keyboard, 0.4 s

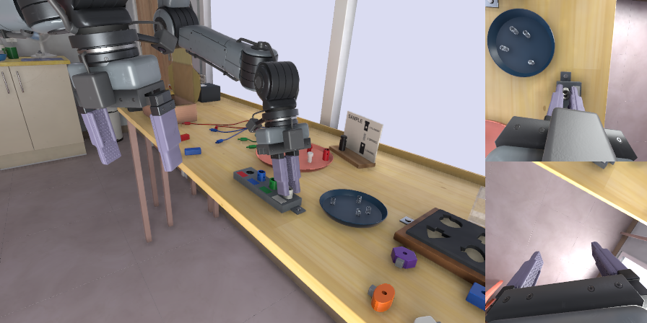R -136 148 350, 11 99 5, 93 -8 -36, 94. L 95 275 494, 14 94 -30, -90 0 -44, 15. Base. Camera 312, 1 41 91, 100 -1 0

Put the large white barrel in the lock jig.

L> z12
